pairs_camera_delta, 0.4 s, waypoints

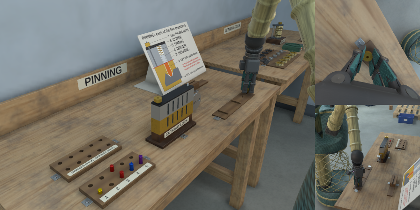R 422 -80 1285, 1 89 46, -8 46 -88, 21. Camera 564, -1 -89 -46

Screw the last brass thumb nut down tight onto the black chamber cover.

position x=-100 y=-39 z=-111 rotation rx=-0.2 ry=-16.5 rz=-8.7 grip=-4
